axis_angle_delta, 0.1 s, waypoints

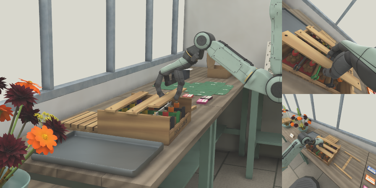R 405 -236 149, 4 -3 -100, 86 -51 5, 40, tips 20 26 148, 31 84 150, 8 84 150, -13 52 67. Base. Camera 776 1284 467, -16 -97 -20, -99 16 1

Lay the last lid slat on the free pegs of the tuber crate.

position: 0.2 0.5 0.1; rotation: 0.25 -0.13 0.96 1.3; gripper: 2.5; thumb: 0.1 0.9 -0.2; index: 0.0 -0.6 -0.1; middle: 0.0 -0.5 -0.1; ring: 0.0 0.0 0.0
base: 0.0 0.0 0.1
